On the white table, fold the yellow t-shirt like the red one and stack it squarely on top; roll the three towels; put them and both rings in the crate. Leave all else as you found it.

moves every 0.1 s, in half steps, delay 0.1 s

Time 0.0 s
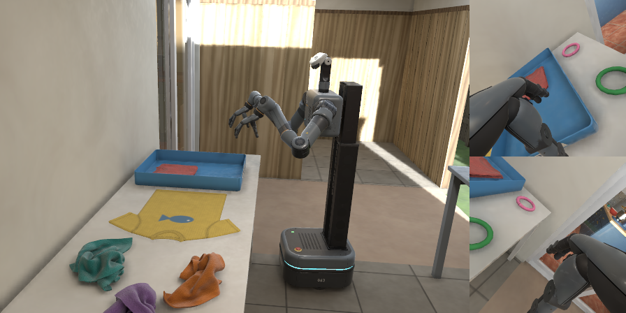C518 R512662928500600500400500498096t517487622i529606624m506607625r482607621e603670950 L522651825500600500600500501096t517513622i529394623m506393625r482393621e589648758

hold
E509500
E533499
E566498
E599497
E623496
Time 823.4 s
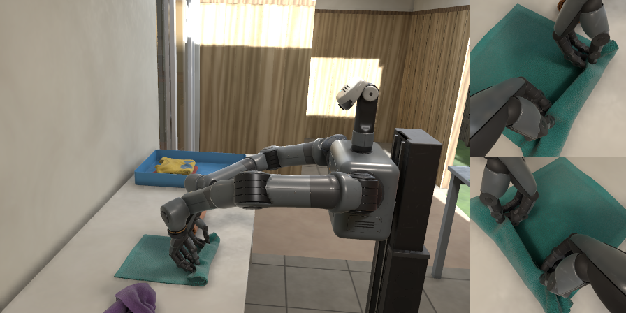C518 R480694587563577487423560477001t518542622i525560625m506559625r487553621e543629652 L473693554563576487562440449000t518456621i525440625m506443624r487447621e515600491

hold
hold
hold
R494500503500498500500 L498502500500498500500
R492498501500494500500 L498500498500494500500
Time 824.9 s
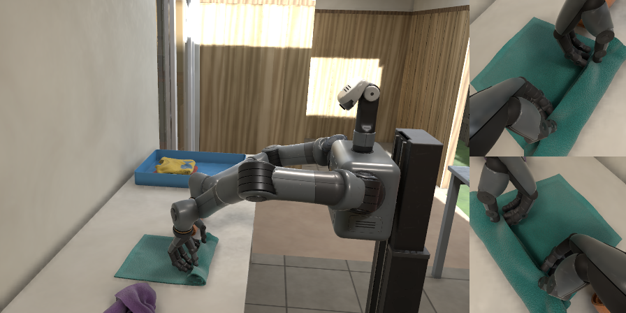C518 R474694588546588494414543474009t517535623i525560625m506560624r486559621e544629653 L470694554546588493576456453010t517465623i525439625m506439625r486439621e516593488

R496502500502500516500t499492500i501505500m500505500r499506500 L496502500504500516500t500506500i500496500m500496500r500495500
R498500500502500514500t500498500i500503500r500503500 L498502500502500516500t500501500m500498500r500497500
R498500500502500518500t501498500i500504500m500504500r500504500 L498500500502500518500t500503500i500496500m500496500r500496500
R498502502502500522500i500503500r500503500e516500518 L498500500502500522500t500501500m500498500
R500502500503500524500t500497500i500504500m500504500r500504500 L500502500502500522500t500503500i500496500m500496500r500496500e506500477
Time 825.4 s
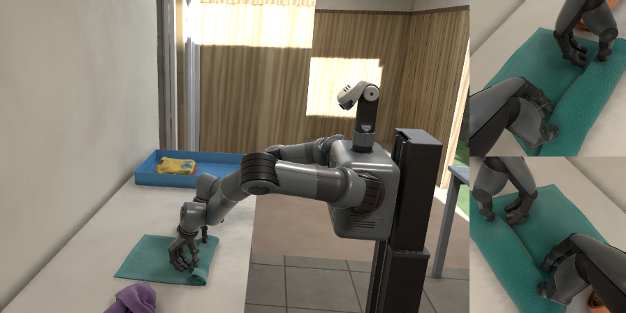C518 R473695588531595496408529474023t517527624i525566625m506566624r486566621e547630657 L468694554531595496582471452023t517473624i525434625m506434625r486434621e518588487

R498500500504500522500t500498500 L500502502504500522500t500502500i500498500m500498500r500498500e504528459
R498504498504500520500t500497500i500503500m500504500r500504500 L498504500504500520500t500504500i500496500m500496500r500496500
R498504498502500518500i500502500m500502500 L496502498502500518500
R498502502t500498500 L498500500501500512500
L500500502
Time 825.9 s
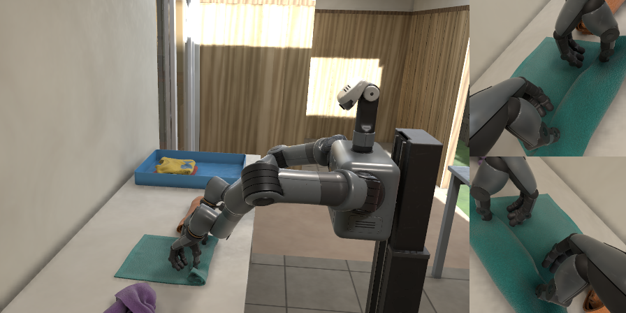C518 R472696588513599498404513475031t517523624i526570625m506571624r485571621e551632661 L467695554514599498586487451031t517477624i526429625m506429625r485429621e519591479

Lt500501500
hold
hold
R498502500499500488500t500498500i500501500m500501500 L498504500499500488500t500501500i500499500m500499500r500499500
R496506500497500476500t500497500i500502500m500502500r500502500 L496506500497500476500t500502500i500498500m500498500r500498500
R494506501495500472500 L492506501497500472500e490480551
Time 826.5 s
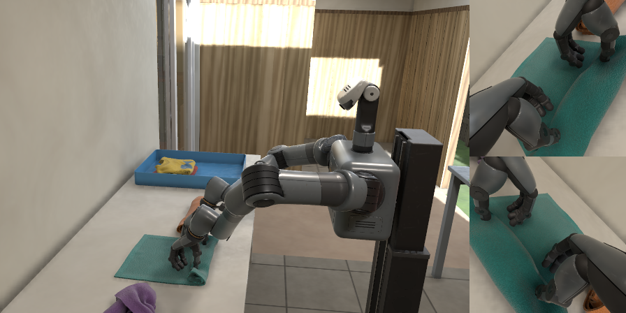C518 R472696588517599498405516475032t517522623i526571625m506571624r485572621e551632660 L467695554516599498586485451033t517478624i526429625m506429625r485428621e519591480

R496506500495500476500t500496500i500503500m500503500r500503500 L494506501495500474500t500503500i500498500m500498500r500498500e492498535
R500502500t500496500i500503500m500503500 L502502502t500504500i500498500m500497500r500498500
R506500497500500500500t500496500i500503500m500503500r500503500 L508502499500500500500r500497500
R510502497501500506500t500496500i500504500m500505500r500505500 L510502499501500506500t500504500i500496500m500494500r500495500
R508502499501500506500t500498500m500505500 L510502499501500506500t500502500
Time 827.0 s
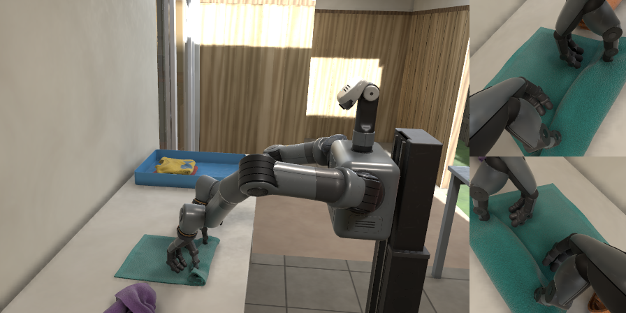C518 R472697588531595496408529474041t517517623i526575625m506575624r485575621e547630657 L467696554531595496583471452040t517482624i526426625m506426624r485425621e517589487

R506500499503500506500t500497500i500504500m500507500r499506500 L508502499501500506500t500504500i500495500m500492500r499493500
R506500499503500506500t500498500m500506501 L508502499501500506500t500502500i500498500r500495500
R506502499501500506500t500496500i500504500m500508501r499507500 L508502499502500504500t500505500i500495500m500491500r499493500
R506502499t500498500m500505501 L508502499502500504500t500502500i500497500m500494501r500496500
R506502499500500504500t500495500i500505500m500508500 L508504499500500504500t500505500i501495500m500491501r499493500
